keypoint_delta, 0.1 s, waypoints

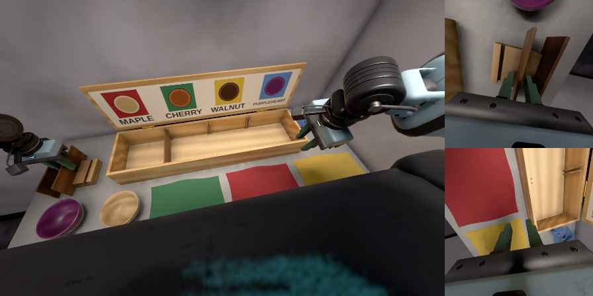R 240 351 265, -4 98 20, -19 -20 96, 30. L -560 477 246, 0 100 0, -98 0 -20, 23. Base. Head -12 55. Camera 551, 0 82 57, 100 0 0

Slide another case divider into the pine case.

R499499500501501501501501501 L500498500519501504480501496 B500500500 E498498
